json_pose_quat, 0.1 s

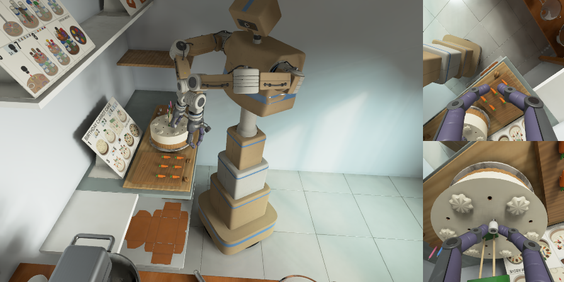R 395 -194 983, 16 -30 -94, 88 48 0, 13, tips 0 -16 146, 0 14 147. L 435 184 1121, 0 0 -100, 94 35 0, 12, tips 0 15 146, 0 -14 147. Base. Camera 835 1043 1893, -38 -68 -62, -88 47 3
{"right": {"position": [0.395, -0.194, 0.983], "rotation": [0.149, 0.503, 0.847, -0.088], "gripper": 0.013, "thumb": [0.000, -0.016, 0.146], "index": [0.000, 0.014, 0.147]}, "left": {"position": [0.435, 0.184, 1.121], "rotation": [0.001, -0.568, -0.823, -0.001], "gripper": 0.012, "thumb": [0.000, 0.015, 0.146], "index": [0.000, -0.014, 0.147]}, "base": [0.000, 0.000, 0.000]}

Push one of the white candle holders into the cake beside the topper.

{"right": {"position": [0.395, -0.193, 0.977], "rotation": [0.149, 0.503, 0.847, -0.087], "gripper": 0.000, "thumb": [0.000, -0.013, 0.145], "index": [0.000, 0.010, 0.146]}}
